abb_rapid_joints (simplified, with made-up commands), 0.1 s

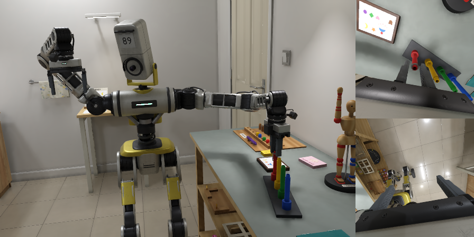R joints 8 139 27 102 -33 104 -151, 282 -289 398, 0 0 -100, 0 -100 0, 110. L joints 79 68 -64 75 -99 104 -80, 457 490 131, 0 0 -100, 100 9 0, 29. Torso joints 335. Base. Camera 1498 -9 559, -96 11 -24, 13 99 -5
T_ROB_R: MoveAbsJ [7.9,138.6,26.6,102.3,-32.8,104.4,-150.9], v10, fine, tool0;
T_ROB_R: g_MoveTo 110.0;
T_ROB_L: MoveAbsJ [78.8,68.3,-63.8,75.0,-98.6,104.0,-79.9], v10, fine, tool0;
T_ROB_L: g_MoveTo 28.7;
Set_torso [335.3];
Set_base [0.0,0.0,0.0];

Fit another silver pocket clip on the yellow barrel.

T_ROB_R: MoveAbsJ [8.0,138.6,26.7,102.3,-32.8,104.4,-150.9], v10, fine, tool0;
T_ROB_L: MoveAbsJ [80.3,70.5,-62.7,77.3,-97.7,106.8,-79.5], v150, fine, tool0;
Set_base [0.2,0.0,0.0];
